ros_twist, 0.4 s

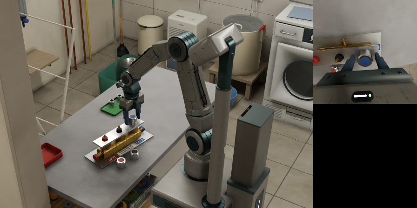R 449 -54 111, -1 0 -100, -18 -98 0, 60. Base. Camera -638 1404 1387, 46 -70 -55, -84 -55 0

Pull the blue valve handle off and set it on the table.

twist: {linear: {x: -0.001, y: 0.000, z: -0.003}, angular: {x: 0.00, y: 0.00, z: 0.00}}
gripper: {position: 0.060}
cmd_vel: {linear: {x: 0.000, y: 0.000}, angular: {z: 0.000}}
